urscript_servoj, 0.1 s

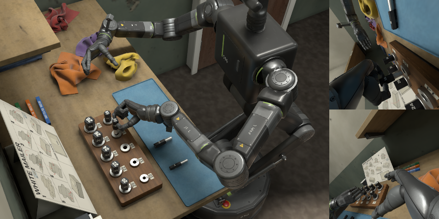R joints 24 41 -1 87 -65 61 -172, 521 -257 146, -5 97 -23, 99 9 14, 96, tips 15 -12 123, 21 106 124, 4 106 125, -13 107 122, -28 104 102. L joints 74 35 -91 113 -4 -45 1, 558 7 109, 95 6 -31, -5 100 3, 9, tips 18 -29 107, 18 -62 108, 7 -45 63, -10 -43 56, -22 -42 51. Torso joints 241. Base. Camera 753 881 1227, -27 -59 -76, -92 38 3
servoj([0.4238, 0.7234, -0.0227, 1.5218, -1.1334, 1.0593, -3.0087]) # right
rq_move(0) # right
set_thumb([0.015, -0.012, 0.123]) # right
set_index([0.021, 0.106, 0.124]) # right
set_middle([0.004, 0.106, 0.125]) # right
set_ring([-0.013, 0.107, 0.122]) # right
set_little([-0.028, 0.104, 0.102]) # right
servoj([1.2991, 0.6043, -1.5836, 1.9770, -0.0641, -0.7868, 0.0172]) # left
rq_move(231) # left
set_thumb([0.018, -0.029, 0.107]) # left
set_index([0.018, -0.062, 0.108]) # left
set_middle([0.007, -0.045, 0.063]) # left
set_ring([-0.010, -0.043, 0.056]) # left
set_little([-0.022, -0.042, 0.051]) # left
set_torso([0.241])
set_base([0.000, 0.000, 0.0000])

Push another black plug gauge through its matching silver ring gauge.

servoj([1.3027, 0.6007, -1.5855, 1.9747, -0.0500, -0.7881, 0.0154]) # left
rq_move(255) # left
set_thumb([0.018, -0.039, 0.103]) # left
set_index([0.020, -0.053, 0.103]) # left
set_ring([-0.011, -0.043, 0.056]) # left
set_little([-0.021, -0.042, 0.052]) # left
set_base([0.000, 0.000, 0.0003])
